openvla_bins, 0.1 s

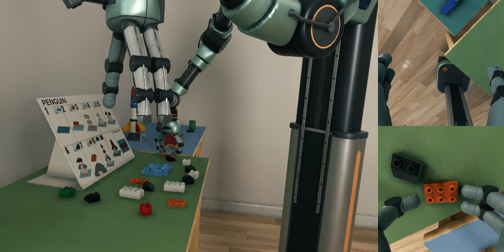R -88 120 1378, -6 99 14, -81 -13 57, 51, tips 0 -35 132, 12 33 132, -12 33 132. L -75 -29 390, -6 99 15, -53 -16 83, 126, tips 0 75 145, 12 -74 147, -12 -74 147. Base. Camera 349, 6 -99 -15

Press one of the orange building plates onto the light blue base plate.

128 130 128 128 128 128 103 128 128 128 128 128 128 128 128 128 128 128 128 128 128 128 255 128 128 128 128 128 128 128 128 128 128 128 128
